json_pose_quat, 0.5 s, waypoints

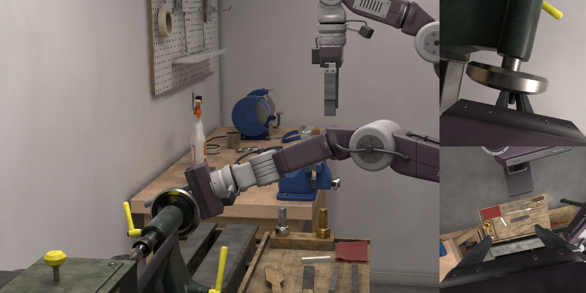R 424 -196 411, 0 0 -100, 0 100 0, 110. L 791 42 221, 93 14 -33, 34 0 94, 17. Camera 335 1461 646, 21 -96 -19, -98 -21 -2
{"right": {"position": [0.424, -0.196, 0.411], "rotation": [0.000, 0.000, 1.000, 0.000], "gripper": 0.110}, "left": {"position": [0.791, 0.042, 0.221], "rotation": [0.364, 0.547, 0.606, 0.448], "gripper": 0.017}}

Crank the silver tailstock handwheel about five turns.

{"right": {"position": [0.428, -0.197, 0.410], "rotation": [-0.001, 0.000, 1.000, 0.000]}, "left": {"position": [0.755, 0.041, 0.176], "rotation": [0.363, 0.550, 0.606, 0.446], "gripper": 0.013}}
